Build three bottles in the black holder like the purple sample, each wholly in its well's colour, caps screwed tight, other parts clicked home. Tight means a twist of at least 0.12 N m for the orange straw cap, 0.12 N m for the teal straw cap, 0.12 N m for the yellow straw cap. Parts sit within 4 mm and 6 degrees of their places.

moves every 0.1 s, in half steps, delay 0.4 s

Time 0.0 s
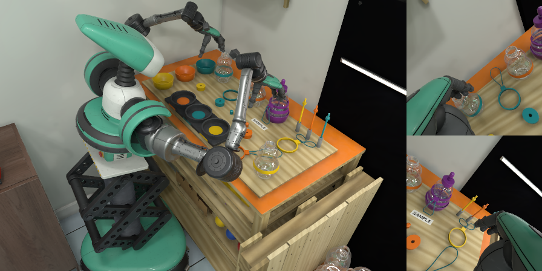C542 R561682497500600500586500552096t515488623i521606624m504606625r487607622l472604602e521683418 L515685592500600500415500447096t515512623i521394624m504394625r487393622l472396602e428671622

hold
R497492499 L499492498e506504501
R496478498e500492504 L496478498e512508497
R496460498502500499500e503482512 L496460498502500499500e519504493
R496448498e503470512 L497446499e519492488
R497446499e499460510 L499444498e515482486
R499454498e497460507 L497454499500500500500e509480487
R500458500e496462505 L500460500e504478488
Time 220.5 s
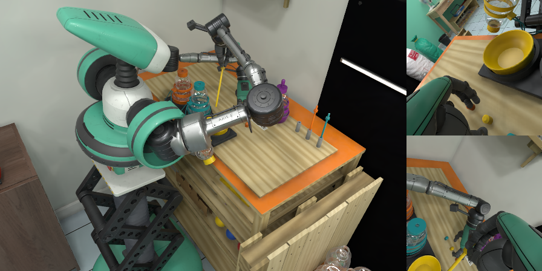C542 R524664529500600501542499591000t515545622i523554625m506553624r490543557l478542552e548639431 L547734550500600500491500600040t515480624i524426625m506425625r490460566l479461559e468678563

Rt501510496i499495498m500496498r500500497l500501498
Rt501509497i499496498l501500497
Rt500504499i500499499m500499499r500500497l501501497
Rr500500497l501501498
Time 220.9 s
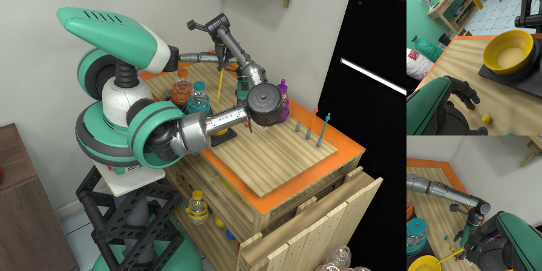C542 R524664529500600500542500591000t515541624i524552626m506552625r490540566l479539559e548639431 L547734550500600500491500600040t515480624i524426625m506425625r490460566l479461559e468678563

Rr500501498l500501498
hold
hold
hold
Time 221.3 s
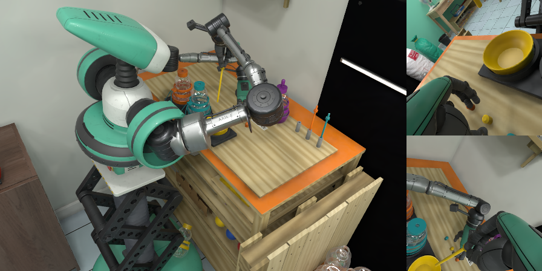C542 R524664529500600500542499591000t515543624i524552625m506552625r490540562l479540556e548639431 L547734550500600500491500600040t515480624i524426625m506425625r490460566l479461559e468678563

hold
hold
hold
hold
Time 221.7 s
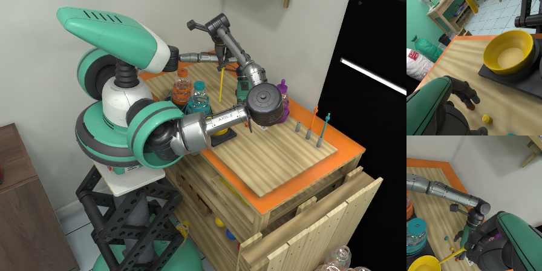C542 R524664529500600500542499591000t515543624i524552625m506552625r490541561l479540555e548639431 L547734550500600500491500600040t515480624i524426625m506425625r490460566l479461559e468678563

hold
hold
hold
R509502499
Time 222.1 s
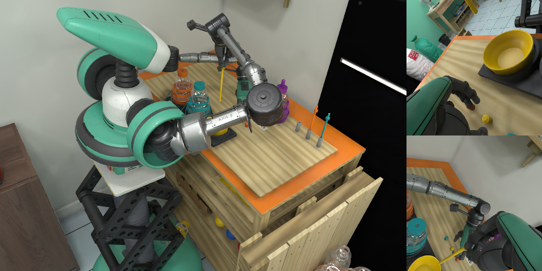C542 R524664529500600500542499591000t515543624i524552625m506552625r490541561l479540555e548639431 L547734550500600500491500600040t515480624i524426625m506425625r490460566l479461559e468678563

R519504500
R532506499
R542508499502500499500
R556510498
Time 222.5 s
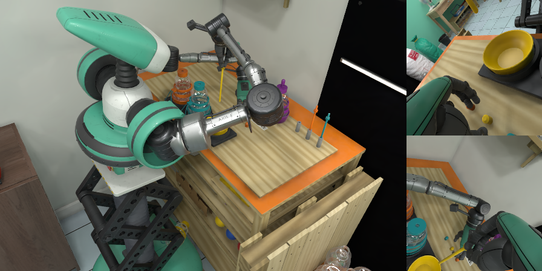C542 R524664529500600500542499591000t515543624i524552625m506552625r490541561l479540555e548639431 L547734550500600500491500600040t515480624i524426625m506425625r490460566l479461559e468678563

R563514498502500499500
R573514499502500499500
R579516498503500498500
R582518498e505516478
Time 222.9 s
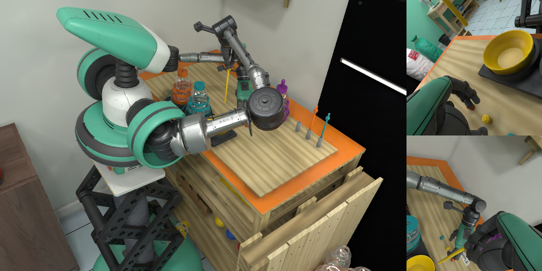C542 R531666529501600501542499591000t515543624i524552625m506552625r490541561l479540555e549641430 L547734550500600500491500600040t515480624i524426625m506425625r490460566l479461559e468678563

R582518498504500500500
R582516498
R582516498
R582518498503500498500
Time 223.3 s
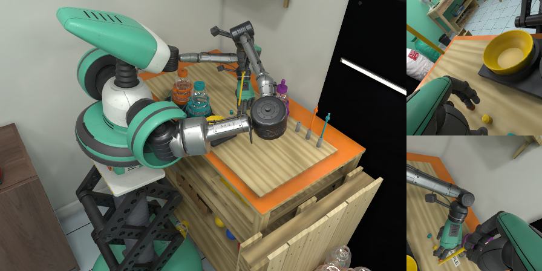C542 R544668529501600502542498591000t515543624i524552625m506552625r490541561l479540555e551646426 L547734550500600500491500600040t515480624i524426625m506425625r490460566l479461559e468678563

R582516498
R581518497
R581516497503500498500
R582518498
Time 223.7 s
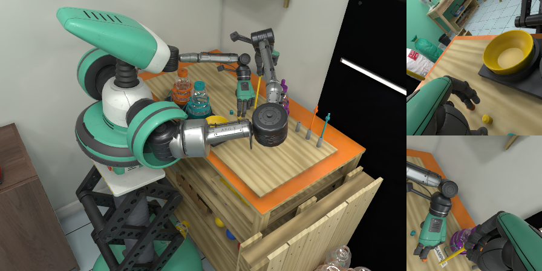C542 R563672528501600504541496591000t515543624i524552625m506552625r490541561l479540555e552649423 L547734550500600500491500600040t515480624i524426625m506425625r490460566l479461559e468678563

R582516498503502498500e501506513
R580518499
R580518499503500498500
R580522499503500498500
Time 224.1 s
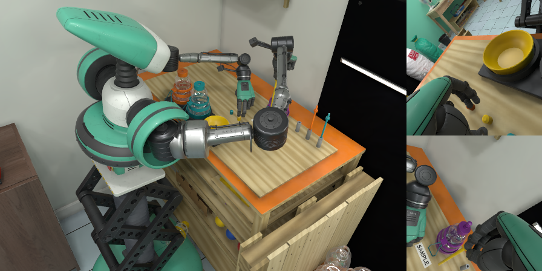C542 R577676528502600505541494591000t515543624i524552625m506552625r490541561l479540555e552653423 L547734550500600500491500600040t515480624i524426625m506425625r490460566l479461559e468678563

R579524498
R566522499
R549522500502500499500
R531518500
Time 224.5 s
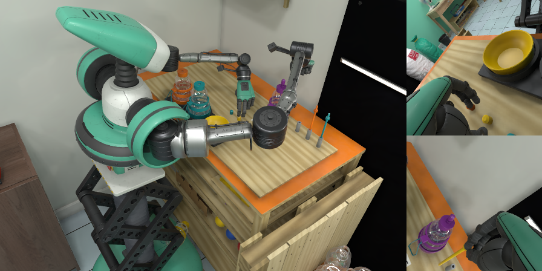C542 R596680528503600507541492591000t515543624i524552625m506552625r490541561l479540555e552655427 L547734550500600500491500600040t515480624i524426625m506425625r490460566l479461559e468678562

R518518498
hold
hold
hold
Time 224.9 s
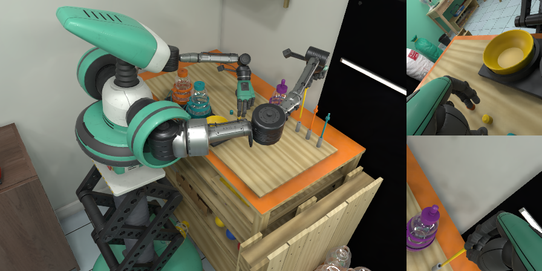C542 R609685527503600508541491591000t515543624i524552625m506552625r490541561l479540555e552657434 L547734550500600500491500600040t515480624i524426625m506425625r490460566l479461559e468678562

hold
hold
hold
hold
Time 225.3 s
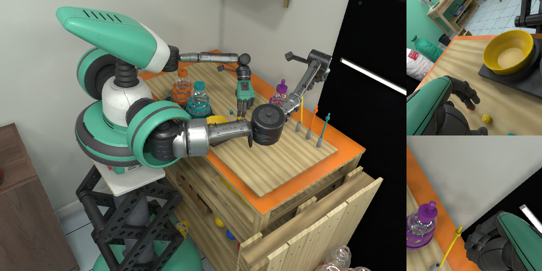C542 R610687527503600508541491591000t515543624i524552625m506552625r490541561l479540555e552659435 L547734550500600500491500600040t515480624i524426625m506425625r490460566l479461559e468678562

hold
hold
hold
hold
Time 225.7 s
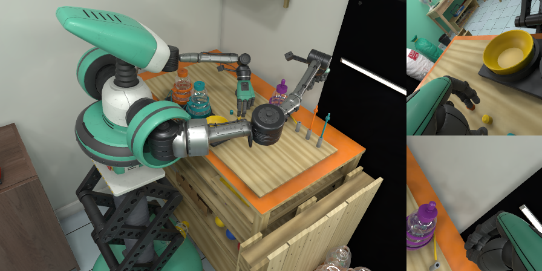C542 R610687527503600508541491591000t515543624i524552625m506552625r490541561l479540555e552659435 L547734550500600500491500600040t515480624i524426625m506425625r490460566l479461559e468678562

hold
hold
hold
hold
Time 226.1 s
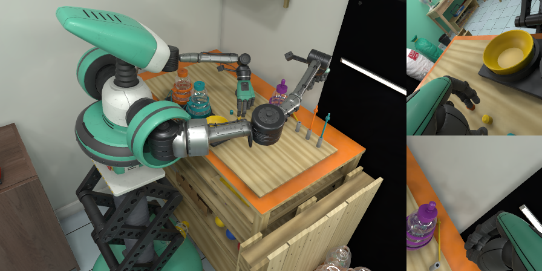C542 R610686527503600508541491591000t515543624i524552625m506552625r490541561l479540555e552659435 L547734550500600500491500600040t515480624i524426625m506425625r490460566l479461559e468678562

hold
hold
hold
hold
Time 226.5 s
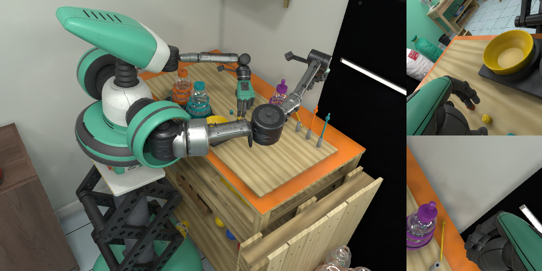C542 R610686527503600508541491591000t515543624i524552625m506552625r490541561l479540555e552659435 L547734550500600500491500600040t515480624i524426625m506425625r490460566l479461559e468678562

hold
hold
hold
hold
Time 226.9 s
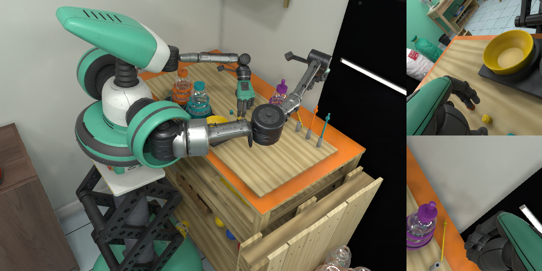C542 R610686527503600508541491591000t515543624i524552625m506552625r490541561l479540555e552659435 L547734550500600500491500600040t515480624i524426625m506425625r490460566l479461559e468678562

R493476497t500503499i499498500 L498480501t500504500i500496500m500496500
R488450496t500495501i500505501m500505501r500500501l500500501 L496458505t500510500i500490500m500491500
R478426491497500499500t500484501i500515501m500515501r500499503l500499504 L493432511t500515500i500485500m500486500
R469418489496500500500t500477501i500521500m500521501r500498503e495456496 L488416519501500497500t500517500i500483500m500484500
R462414484494500502500t500482500m500516500r500499503l501499503 L482406532504500491500t500517500i500483500m500483500
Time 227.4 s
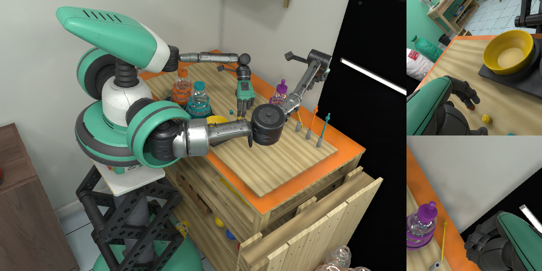C542 R610686527503600508541491591000t515543624i524552625m506552625r490541561l479540555e552659435 L547734550500600500491500600040t515481624i524426625m506425625r490460566l479461559e468678562

R458416482l500500502 L476404544504498483500t500515499i500487500m500485500
R454416479497500502500l500500501 L468412558507498477500i500492499e434466553
R453418478495498503500r500501501 L462424567506498472500e423474553
R451420479495498503500 L455438575508498471500t500501500i500499500e418480549
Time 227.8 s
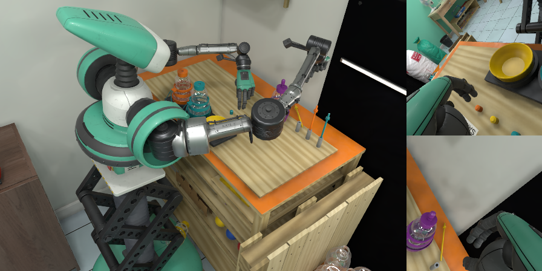C542 R606672525503600507542493591029t515525625i524569626m506570626r490539564l479539558e552653434 L546720553501600501491500600076t515498624i524407625m506408625r490460566l479461559e466673565

R452422480494500502500 L451448583509498473500
R454424479 L447454588508498476500
R458432482497500502500 L448458590508498476500
R469448484497500502500 L446462591509498478500
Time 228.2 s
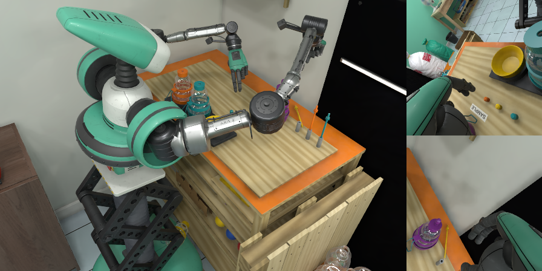C542 R596655521501600504541496591039t515520625i524574626m506574625r490540565l478539559e550645431 L540703565518598505490496599096t515510623i524396625m506396625r490460566l479461559e454667576

R479464489 L445466589509496478500e429494519
R490482495 L441476587510496475500e420500515
L437486584511496472500e412508510
L434500575512496471500e407512506
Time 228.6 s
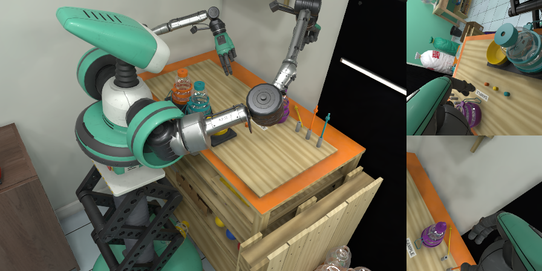C542 R587641517501600501542499591039t515520625i524574626m506574625r490540566l478539559e548638430 L530693583536593512487492599096t515510623i524396625m506396625r490460566l479461559e438665583

L430512565513494473500e404512501
L428520555513494473500e396512492
L427522549513494473500
L423522543513492473500
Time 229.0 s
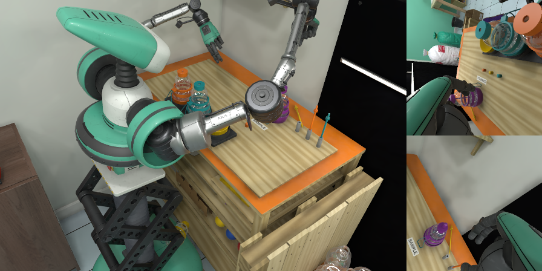C542 R586637516500600501542499591039t515520625i524574626m506574625r490540566l478539559e547636431 L518689601551583520482488598096t515510623i524396625m506396625r490460566l479461559e422666586

L422524537515490474500
L422524530515490474500
L420526520513490475500
L411524502508490483500
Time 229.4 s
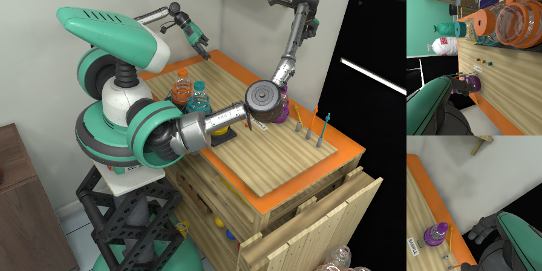C542 R586637516500600500542499591039t515520625i524574626m506574625r490540566l478539559e547636431 L504692612565570530475482595096t515510623i524396625m506396625r490460566l479461559e401668585

L404520482501494494500
L405514465494498509500e434470447
L415508454487502520500
R500500500 L421508450483502525500
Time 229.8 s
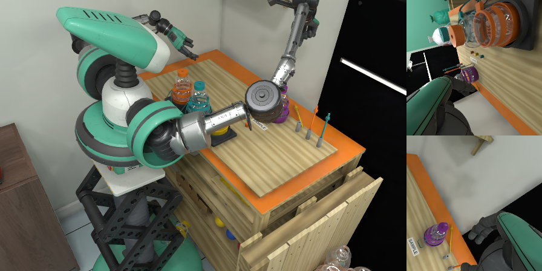C542 R586638516500600500542499591039t515520625i524574626m506574625r490540566l478539559e547636431 L490696618573555540466479592096t515510623i524396625m506396625r490460566l479461559e380665578

L423512449480502529500
L423514449480500529500
L425514448480498529500
L427516447482498528500
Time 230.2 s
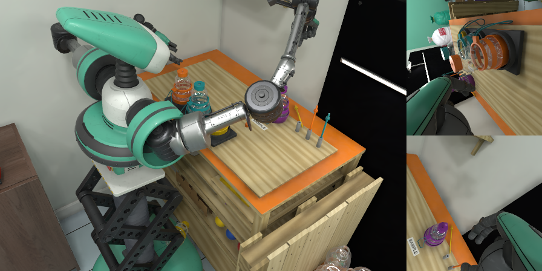C542 R585638516500600500542499591039t515520625i524574626m506574625r490540566l478539559e547636431 L470699611569560540465480591096t515510623i524396625m506396625r490460566l479461559e365658567

L428518449482496528500
L429520448480496529500
L433520445480494529500
L436522443482494528500
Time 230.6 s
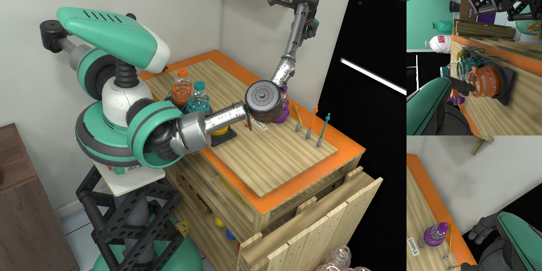C542 R586638516500600500542499591039t515520625i524574626m506574625r490540566l478539559e547636431 L454703600556577532467486593096t515510623i524396625m506396625r490460566l479461559e359653558

L439524444484494527500
L443530451484494527500e497468473
L450540458485494528500
L461556472489494531500
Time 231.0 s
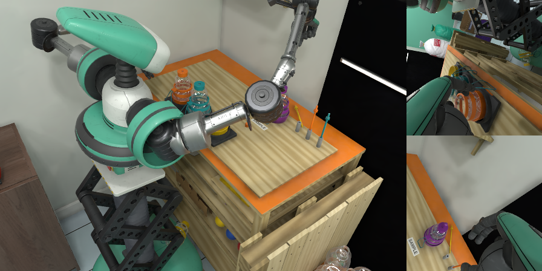C542 R586638516500600500542499591039t515520625i524574626m506574625r490540566l478539559e547636431 L439707589539589523466491593096t515510623i524396625m506396625r490460566l479461559e354648550

L470572486494494532500
L475582494499494532500
L477586498500494531500
L480588498503496531500
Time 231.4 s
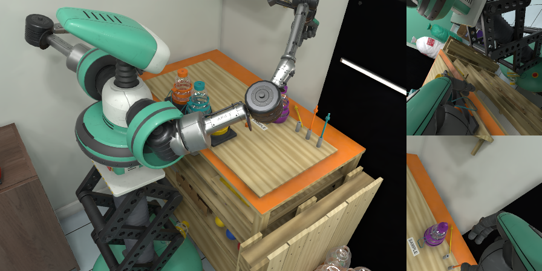C542 R585638516500600501542499591039t515520625i524574626m506574625r490540566l478539559e547636431 L427715579521597514463494593096t515510623i524396625m506396625r490460566l479461559e353642544

L479590497506498532500
L481590493508500531500
L481590493509500530500
L484592489513502528500
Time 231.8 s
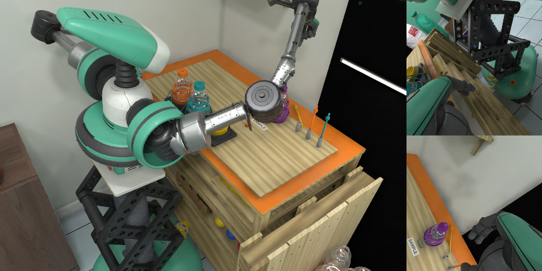C542 R586638516500600500542499591039t515520625i524574626m506574625r490540566l478539559e547636431 L421732578498599513461487591096t515510623i524396625m506396625r490460566l479461559e357641551

L483594485514504526500
L486598481518508524500
L488600477519510523500
L492602469523514518500
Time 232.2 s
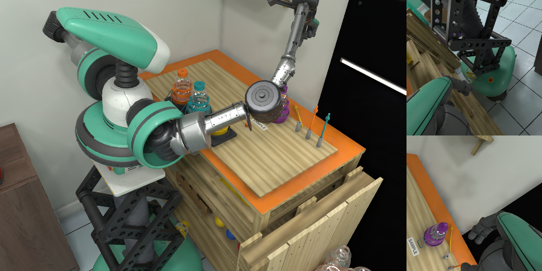C542 R586638516500600500542499591039t515520625i524574626m506574625r490540566l478539559e547636431 L416750577477595518465474590096t515510623i524396625m506396625r490460566l479461559e364646562

L497604462526518515500
L506602454526522507500
L512598448522524501500
L515586445520524494500
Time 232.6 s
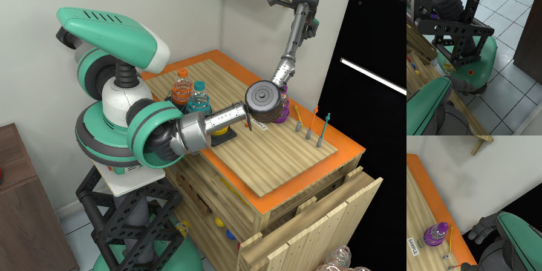C542 R586638516500600500542499591039t515520625i524574626m506574625r490540566l478539559e547636431 L413770573462587531476458588096t515510623i524396625m506396625r490460566l479461559e371657571

L516572447515522490500
L516550457511516491500
L512532471506512491500
L505514485
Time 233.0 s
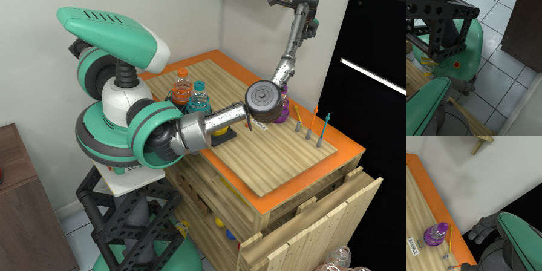C542 R586638516500600500542499591039t515520625i524574626m506574625r490540566l478539559e547636431 L414791565464579550491444582096t515510623i524396625m506396625r490460566l479461559e378676575

hold
L500500500
hold
hold
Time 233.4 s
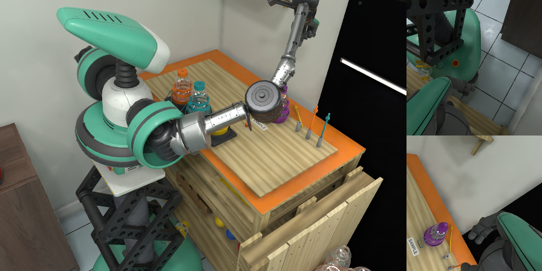C542 R586638516500600500542499591039t515520625i524574626m506574625r490540566l478539559e547636431 L417800557474577559496438578096t515510623i524396625m506396625r490460566l479461559e382688574

B497498500
B488494500
B476487500
B464481500
B456476500
B451475500
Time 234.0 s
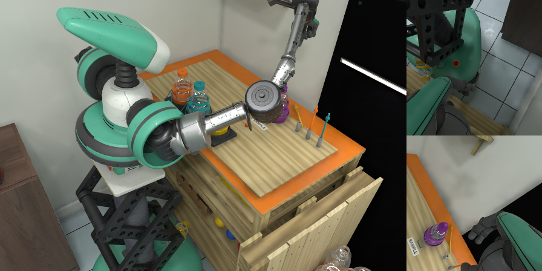C542 R586638516500600500542500591039t515520625i524574626m506574625r490540566l478539559e547636430 L417801557475577559496438579096t515510623i524396625m506396625r490460566l479461559e382688574

B452475499
B458478499
B467482500
B478489500
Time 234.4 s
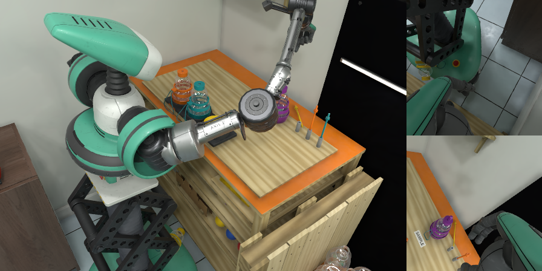C542 R579638504500600500542500591039t515520625i524574626m506574625r490540566l478539559e540636418 L411801544475577559496438579096t515510623i524396625m506396625r490460566l479461559e375688561

hold
hold
hold
hold
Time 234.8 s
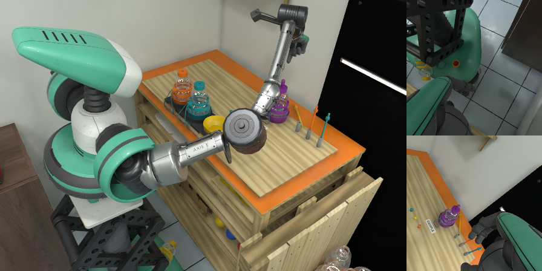C542 R570637485501600501542499591039t515520625i524574626m506574625r490540566l478539559e532636400 L402800527475576559496438578096t515510623i524396625m506396625r490460566l479461559e367688543

hold
hold
hold
hold
